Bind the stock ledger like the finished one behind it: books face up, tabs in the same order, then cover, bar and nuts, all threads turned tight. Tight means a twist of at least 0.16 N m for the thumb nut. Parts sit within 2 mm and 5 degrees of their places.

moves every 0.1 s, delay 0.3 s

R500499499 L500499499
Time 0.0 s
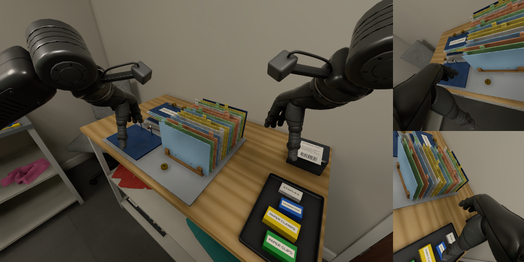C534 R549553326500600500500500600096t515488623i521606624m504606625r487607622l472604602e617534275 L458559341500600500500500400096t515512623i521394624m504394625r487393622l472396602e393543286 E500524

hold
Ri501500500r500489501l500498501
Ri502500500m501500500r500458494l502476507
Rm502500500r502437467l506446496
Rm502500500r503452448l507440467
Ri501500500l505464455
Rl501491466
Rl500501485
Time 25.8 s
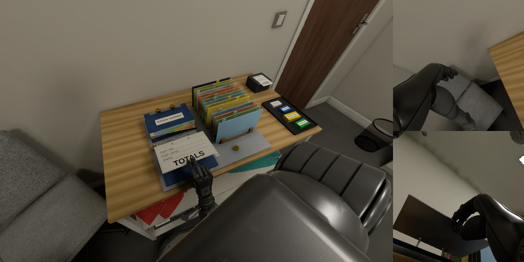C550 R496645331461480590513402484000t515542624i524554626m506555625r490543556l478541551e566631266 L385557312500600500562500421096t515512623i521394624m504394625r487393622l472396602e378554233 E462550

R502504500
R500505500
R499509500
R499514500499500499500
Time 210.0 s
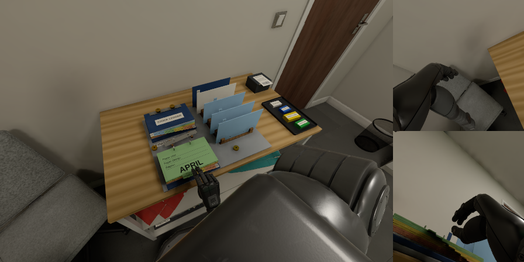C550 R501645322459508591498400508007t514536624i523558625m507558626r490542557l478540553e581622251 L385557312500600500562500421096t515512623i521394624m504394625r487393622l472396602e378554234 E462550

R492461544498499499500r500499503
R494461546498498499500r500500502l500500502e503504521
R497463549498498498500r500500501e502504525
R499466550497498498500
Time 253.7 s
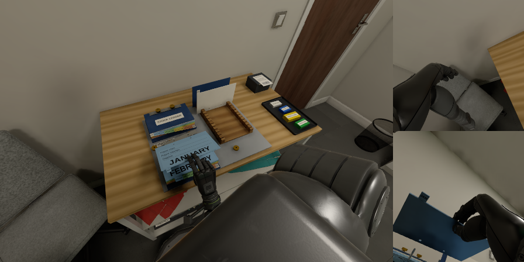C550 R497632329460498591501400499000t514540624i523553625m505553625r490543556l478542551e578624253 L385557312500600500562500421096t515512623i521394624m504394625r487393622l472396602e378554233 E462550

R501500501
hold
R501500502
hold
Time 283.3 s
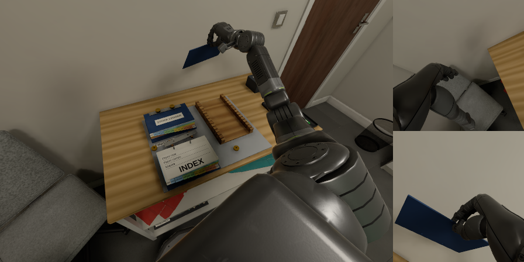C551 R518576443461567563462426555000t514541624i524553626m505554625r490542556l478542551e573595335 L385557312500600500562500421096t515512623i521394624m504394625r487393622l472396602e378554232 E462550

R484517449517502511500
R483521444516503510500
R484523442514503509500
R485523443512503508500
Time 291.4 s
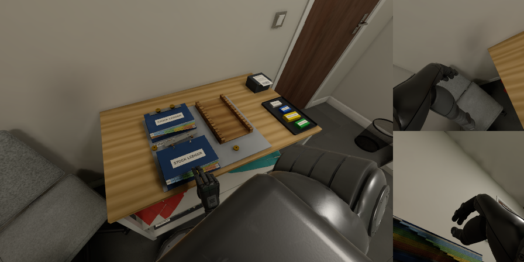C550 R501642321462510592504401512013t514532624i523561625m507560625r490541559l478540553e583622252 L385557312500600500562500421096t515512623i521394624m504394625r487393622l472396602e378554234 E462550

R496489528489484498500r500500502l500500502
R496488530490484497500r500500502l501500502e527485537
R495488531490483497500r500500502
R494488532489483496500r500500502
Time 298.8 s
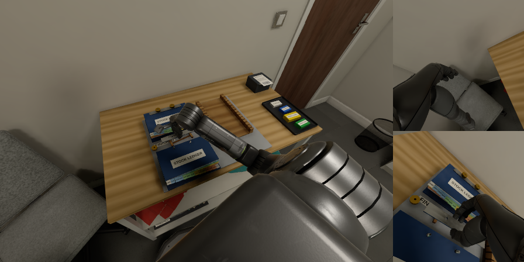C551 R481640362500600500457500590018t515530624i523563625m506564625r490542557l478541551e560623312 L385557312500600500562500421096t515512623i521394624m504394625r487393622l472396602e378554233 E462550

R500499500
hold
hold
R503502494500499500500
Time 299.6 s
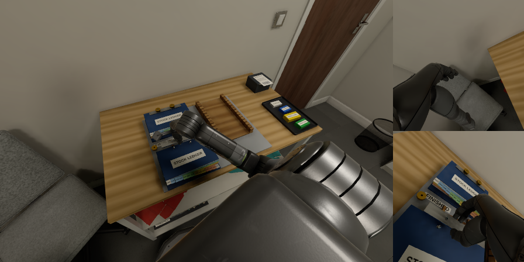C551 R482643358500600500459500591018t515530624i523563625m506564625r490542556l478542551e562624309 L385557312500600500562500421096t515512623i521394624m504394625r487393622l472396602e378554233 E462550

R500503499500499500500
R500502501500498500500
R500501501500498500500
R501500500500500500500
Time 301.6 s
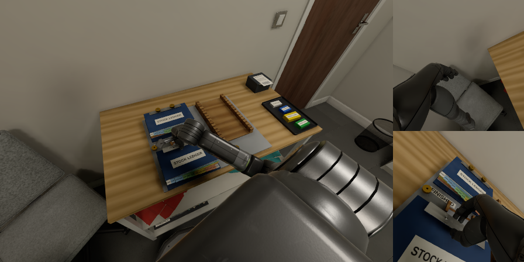C550 R483648356500600501457500590018t515530624i523563626m506563625r490543556l478542551e563624307 L385557312500600500562500421096t515512623i521394624m504394625r487393622l472396602e378554233 E462550

R497489507500502500500
R497490508
R498493505500501500500t504518494i499489496m500488494
hold
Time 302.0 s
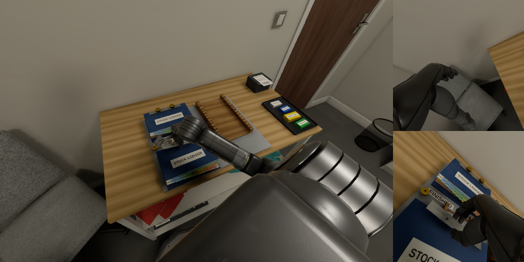C550 R482644357500600500458500591014t515533623i523561625m506562625r490543556l478542551e561624309 L385557312500600500562500421096t515512623i521394624m504394625r487393622l472396602e378554233 E462550

hold
R501499499500500500500
hold
R500498504
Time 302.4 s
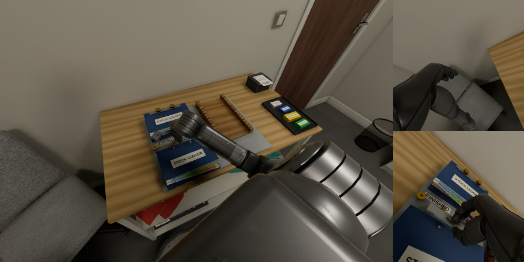C551 R481642359500600500460500591013t513534623i523561625m506564626r490543556l478542551e560624310 L385557312500600500562500421096t515512623i521394624m504394625r487393622l472396602e378554233 E462550

R499497510502499499500t506517494m499486493
R498496517504499499500
R498497521505498499500
R499500521506498498500
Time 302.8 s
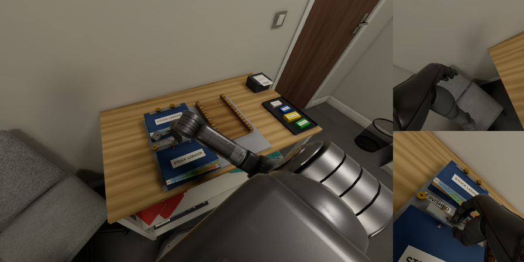C550 R481642360500600500460500591013t513534623i523561625m506564626r490543556l478542551e559623311 L385557312500600500562500421096t515512623i521394624m504394625r487393622l472396602e378554233 E462550

R499504519507497498500
R499510513507497498500
R499515507506497498500
R500519502e505501496
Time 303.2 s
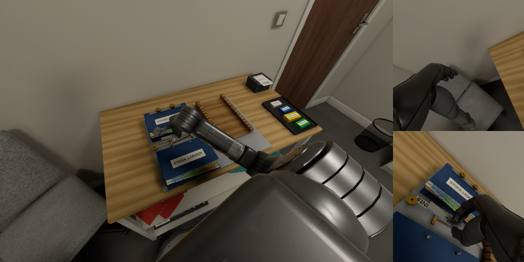C551 R481642367502600506457496590013t515534623i523561625m506563626r490543556l478542551e558622313 L385557312500600500562500421096t515512623i521394624m504394625r487393622l472396602e378554233 E462550

R500520500e504501495
R501518500501500500500e503502495
R500516499e501503495
R500513499
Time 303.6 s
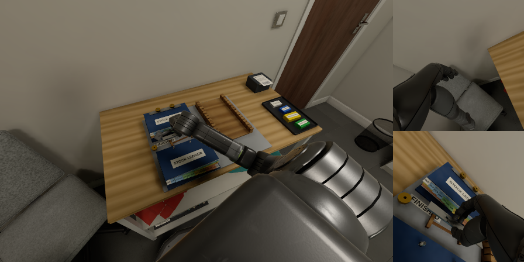C551 R480649372505599513454490588013t515534623i523561625m506563626r490543556l478542551e560622312 L385557312500600500562500421096t515512623i521394624m504394625r487393622l472396602e378554233 E462550

R500508499
R501506499
R500504499
R500503499t503509497i499494498m500493497
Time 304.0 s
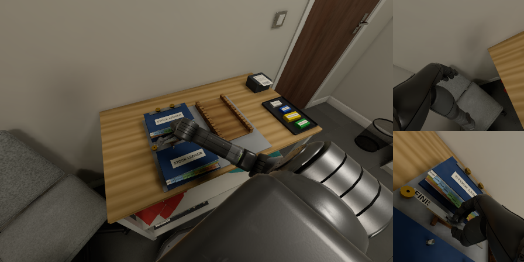C551 R480655372505599514454490588013t515534623i523561625m506563626r490543556l478542551e560623311 L385557312500600500562500421096t515512623i521394624m504394625r487393622l472396602e378554233 E462550

R500501499t500501500i500501500m500500501
Rt500499500m500501500
Rt500498500i500502500m500502500
Rt500498500i500502500m500503499
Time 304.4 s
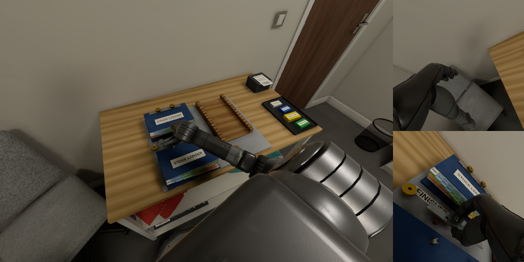C551 R480658372505599514454490588014t515533623i523561625m506563626r490543556l478542551e560623310 L385557312500600500562500421096t515512623i521394624m504394625r487393622l472396602e378554233 E462550

Rt500494500i500506500m500506499r500499502l500499501
Rt500494501r500500504l501497503
Rt500495501i500504500r500499504l500499504
Rr500497504l501499503
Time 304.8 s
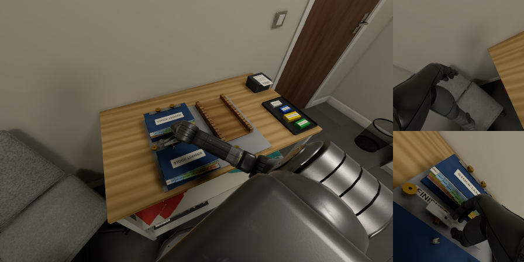C551 R480658372505599514454489588018t515532623i523563625m506565626r490543556l478542551e560623310 L385557312500600500562500421096t515512623i521394624m504394625r487393622l472396602e378554233 E462550

Rr500498504l500501504
Rt500499500m500499500r500499505l501499504
Rl501499504
R501500499
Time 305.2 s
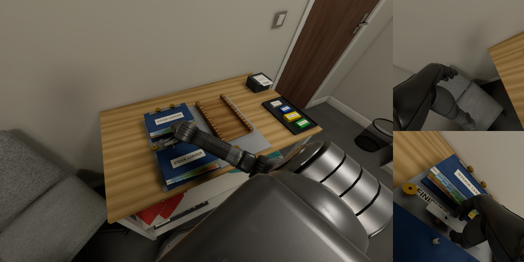C551 R480658372505599514454490588029t515525624i523569625m506570625r490540561l478540555e560623310 L385557312500600500562500421096t515512623i521394624m504394625r487393622l472396602e378554233 E462550

Rr500500501l500500501
R501501499
R500501499
R500501499
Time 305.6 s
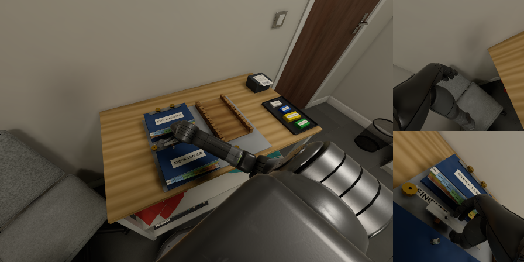C551 R480658372505599514454490588029t515525624i523569625m506569625r490540566l479539559e560623310 L385557312500600500562500421096t515512623i521394624m504394625r487393622l472396602e378554233 E462550

hold
hold
R501499500499500500500
R502499500498501501500t501504500i500498500m500498500r500500499l500500499
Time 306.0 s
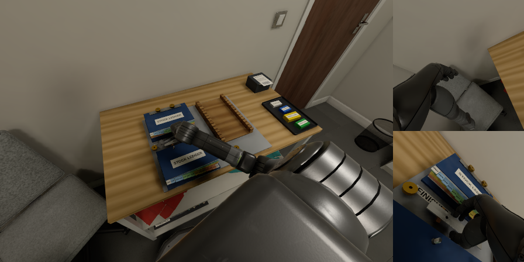C551 R480658372505599514454490588029t515525624i523569625m506569625r490540566l479539560e560623310 L385557312500600500562500421096t515512623i521394624m504394625r487393622l472396602e378554233 E462550

R503499501498501501500t500501500i500499500m500499500r501500500l501500500
R502499500498501501500r500500501
R502499500498501501500t500498500m500501500r500500501
R502499501497501501500
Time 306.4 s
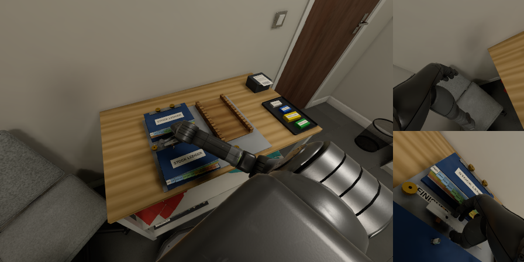C551 R480659372504599512455491589026t515527624i523568625m506568625r490540566l479539559e560623310 L385557312500600500562500421096t515512623i521394624m504394625r487393622l472396602e378554233 E462550

R502500501497501501500i500501500
R502500501497501501500
R502499500498501501500
R502499500498501501500
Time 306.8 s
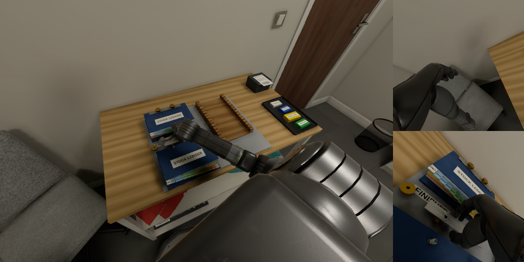C551 R481659372503600509456493589028t515525624i523568625m506569625r490540567l479539560e560623310 L385557312500600500562500421096t515512623i521394624m504394625r487393622l472396602e378554233 E462550

R502499500498501501500i500499500
R502499501498501501500
R502499501498501501500
R502500501498501500500
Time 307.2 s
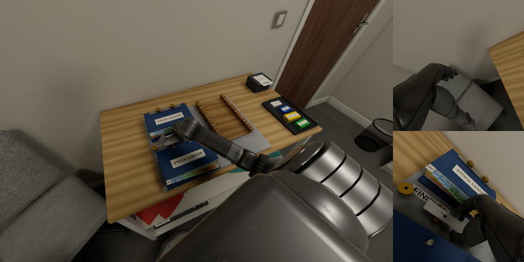C551 R481659373502600506457496590029t515525624i523569625m506569625r490540567l479539560e560623311 L385557312500600500562500421096t515512623i521394624m504394625r487393622l472396602e378554233 E462550

R503501500498501500500
R503500500498501501500
R502500500498501501500
R502500501
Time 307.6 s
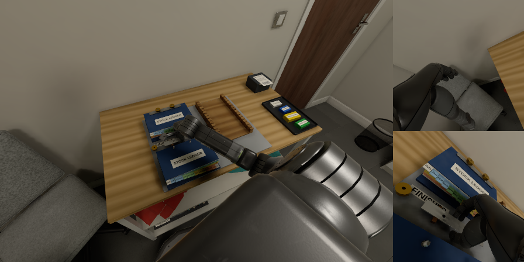C551 R482659373501600502458498591028t515525624i523568625m506569625r490540567l479539560e560623311 L385557312500600500562500421096t515512623i521394624m504394625r487393622l472396602e378554233 E462550

hold
hold
hold
R500499498
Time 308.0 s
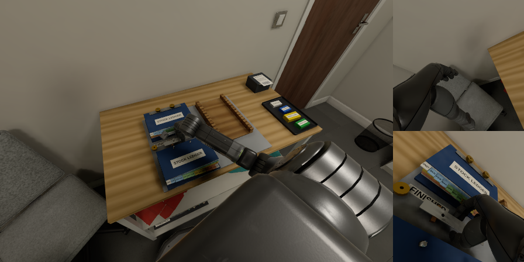C551 R483660374500600500459500591029t515525624i523568625m506569625r490540567l479539560e560623311 L385557312500600500562500421096t515512623i521394624m504394625r487393622l472396602e378554233 E462550

Rt500502500i500498500m500497500
Rt500504500i500495500m500495500
Rm500495500
Rt500503500i500495500m500495500
Ri500499500m500499500r500500499
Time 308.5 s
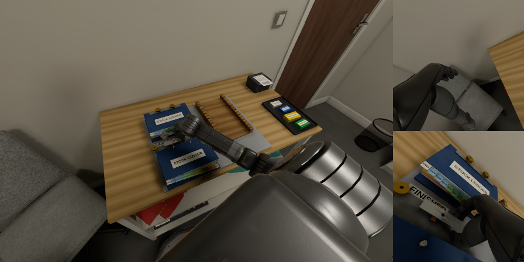C551 R483660373500600501459500591026t515526624i523567625m506567625r490540567l479539560e561623311 L385557312500600500562500421096t515512623i521394624m504394625r487393622l472396602e378554233 E462550

Rt501511497i499495498m500496498r500500497l500501498
Rt502520494i499492497m499492496l500500497
Rt502522493i499490497m499490496r500500497
R500497499i499489497m499490496r500500497l501500497
R500491499t502521493r500500497
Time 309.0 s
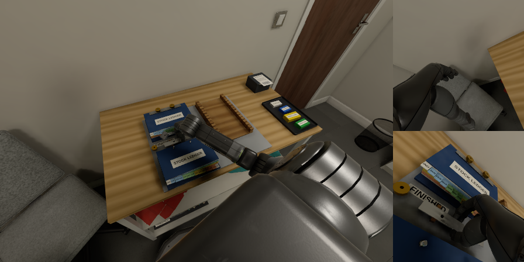C551 R483660373500600500459500591020t515529624i523563625m507564625r490540565l479539558e561623311 L385557312500600500562500421096t515512623i521394624m504394625r487393622l472396602e378554233 E462550

R500483500r500500497l501501498
R501474501m500490496r500500497l500500498
R501467499
R502463492499500500500r500501497l500500498
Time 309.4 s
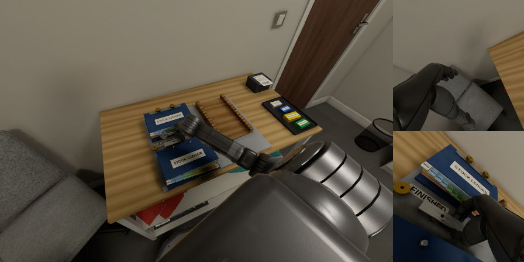C551 R483658373500600500459500591019t515530624i524563625m506563625r490540561l479539555e561622312 L385557312500600500562500421096t515512623i521394624m504394625r487393622l472396602e378554233 E462550

R502462484
R503471473
R503483467r499501499l500501499
R503498471
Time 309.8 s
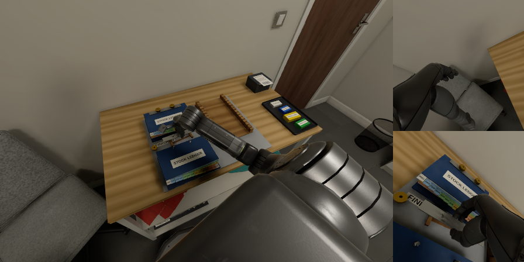C551 R483648373500600500459500591019t515530624i524563625m506563625r491540558l479539553e560621314 L385557312500600500562500421096t515512623i521394624m504394625r487393622l472396602e378554233 E462550

R502505481
R501505491r500502499l500501500
hold
R500499499
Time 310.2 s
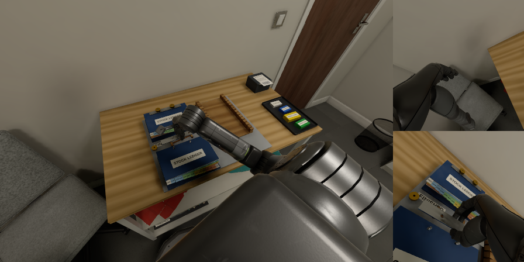C550 R484641361500600500459500591019t515530624i524563625m506563625r490541557l479541551e563622311 L385557312500600500562500421096t515512623i521394624m504394625r487393622l472396602e378554233 E462550

hold
hold
R503502494501500501500
R505505490
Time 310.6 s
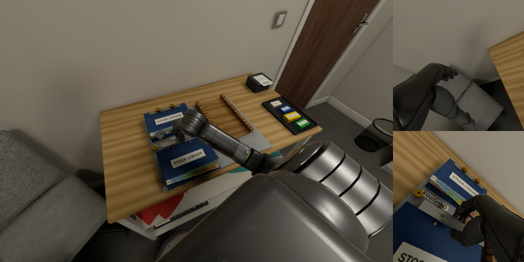C551 R484642360500600500459500591019t515530624i524563625m506563625r490543556l478541551e563622311 L385557312500600500562500421096t515512623i521394624m504394625r487393622l472396602e378554233 E462550

R505507490501501500500
R503506494501501500500
R501505497
R500503499
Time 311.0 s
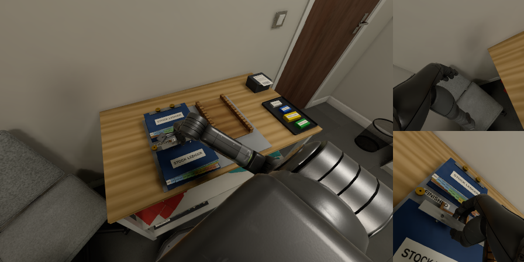C551 R485644357500600501460499592019t515530624i524563625m506563625r490543556l478541551e565623308 L385557312500600500562500421096t515512623i521394624m504394625r487393622l472396602e378554233 E462550

R500502501500499500500
R500501501500498500500
R501500500500499500500
R501500498500501500500e502499501
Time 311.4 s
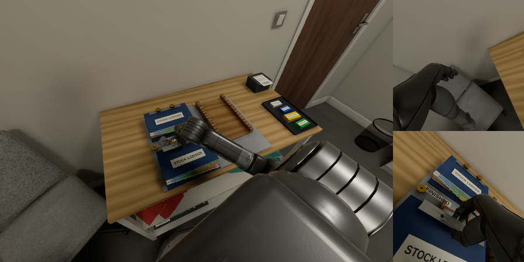C551 R485646357499600501460499592019t515530624i524563625m506563625r490543556l478541551e566623307 L385557312500600500562500421096t515512623i521394624m504394625r487393622l472396602e378554233 E462550

R501499497500503500500
R501499497500503500500
R500499498500501500500
R500500499500498500500
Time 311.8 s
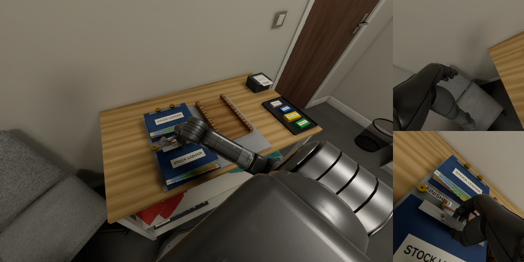C551 R485647357500600501460499592019t515530624i524563625m506563625r490543556l478541551e566623307 L385557312500600500562500421096t515512623i521394624m504394625r487393622l472396602e378554233 E462550

R500500500
hold
R501500500
R501501499
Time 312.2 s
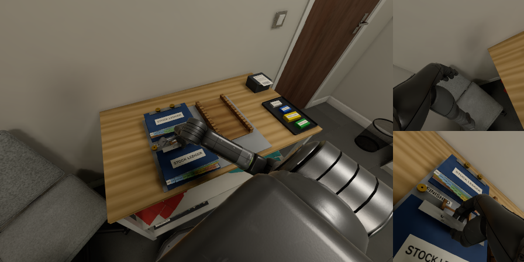C551 R485647357500600501460499592018t515530624i524563625m506564625r490543556l478541551e566623307 L385557312500600500562500421096t515512623i521394624m504394625r487393622l472396602e378554233 E462550

hold
hold
hold
R500499499
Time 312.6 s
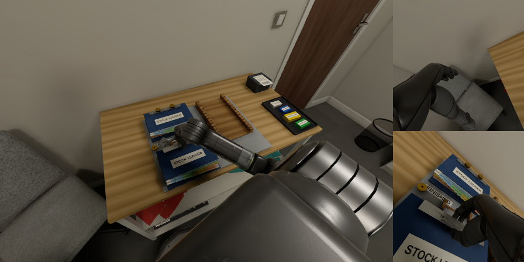C551 R486648357500600501460499592018t515530624i524563625m506564625r490543556l478541551e567623307 L385557312500600500562500421096t515512623i521394624m504394625r487393622l472396602e378554233 E462550

R500499500499500500500
R500499500498500499500
hold
R500500500498500499500
R500500499498500499500
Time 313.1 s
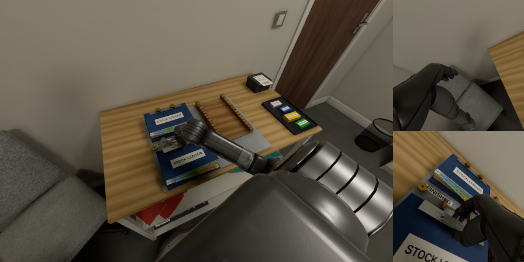C550 R485648357500600500460500592019t515530624i524563625m506564625r490543556l478541551e566623307 L385557312500600500562500421096t515512623i521394624m504394625r487393622l472396602e378554233 E462550

R500500499498500499500
R500500499498500499500i498488496
R500500499498500499500
R500501499t502516495i498491497m500493497
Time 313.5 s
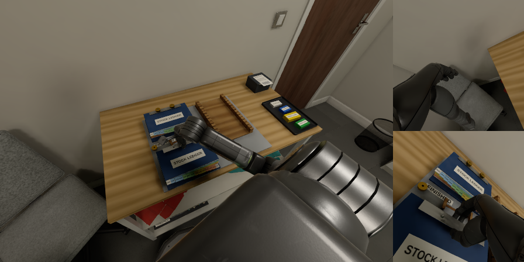C550 R485648357501600497460503592018t515530624i524563625m506563625r490543556l478541551e565623308 L385557312500600500562500421096t515512623i521394624m504394625r487393622l472396602e378554233 E462550

R501501499499500500500t501506498i500497499m500498499
Rt500499500i500501500m500501500
Ri500502500m500502501
Rt500499500i500502500m500502501
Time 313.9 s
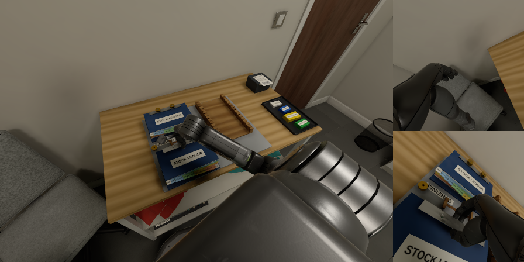C550 R485648357502600496460505591019t515529624i523563625m506563624r490543556l478541551e564623309 L385557312500600500562500421096t515512623i521394624m504394625r487393622l472396602e378554233 E462550

Rt500499500i500502500m500503501
Rt500497500i500504500m500506501
Rm500507501
Rm500507501
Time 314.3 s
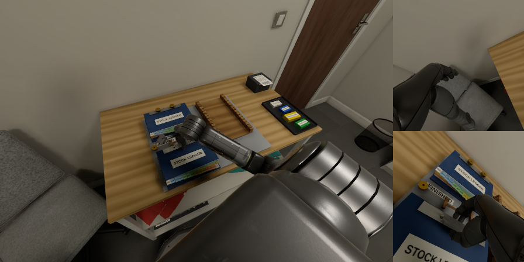C550 R485648357502600495460505591023t515527624i524565625m506564624r490543556l478541551e564623309 L385557312500600500562500421096t515512623i521394624m504394625r487393622l472396602e378554233 E462550

Ri500501500m500501500
hold
Rt500498500m500498500
R500499499t500496500i500502500m500501500r500498502l500499502
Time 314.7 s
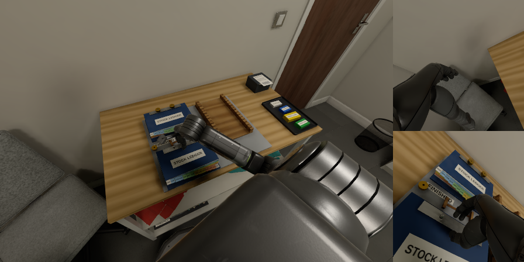C550 R485648357502600495460505591029t515525624i524569625m506570625r490543556l478541551e564623309 L385557312500600500562500421096t515512623i521394624m504394625r487393622l472396602e378554233 E462550

R500496499t500495500r500499504l501497503
R500493499i500502500m500502500r500497504l501498505
R501487500t500499500r500499505
R501483500500499500500r500500504l500499503
R501484502500496500500t500501500r500500504l500500502
R500489504499491500500r500500502l500500502
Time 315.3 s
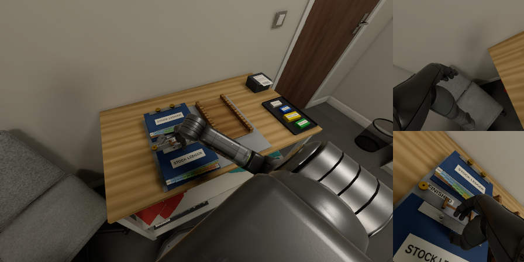C551 R485647357502600495460505591035t515521624i524571625m506571625r490541560l479539555e564623309 L385557312500600500562500421096t515512623i521394624m504394625r487393622l472396602e378554233 E462550

R500492507499486501500r500500502
R499492509499483501500l500500501
R497491509499481501500
R494492508498480501500
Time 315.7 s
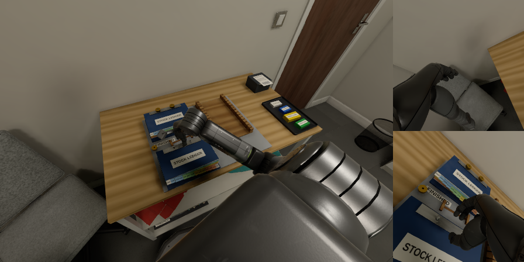C550 R485642358502600495455506589035t515521624i524572625m506572625r490540564l478539558e564621312 L385557312500600500562500421096t515512623i521394624m504394625r487393622l472396602e378554233 E462550

R492492506498480502500
R490493506499480502500
R488493505500480502500
R486494504500480502500
